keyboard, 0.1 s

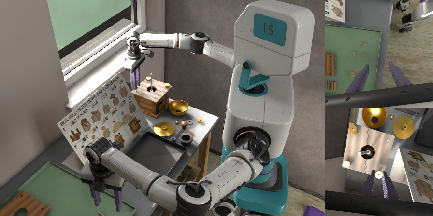R -131 1063 1422, 0 100 -1, -41 -1 -91, 24. L -174 988 673, 0 100 0, 96 0 -27, 64. Base. Camera 1215, 0 65 76, 100 0 0

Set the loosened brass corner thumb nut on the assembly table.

R> d5 r15 s2 e5 x24
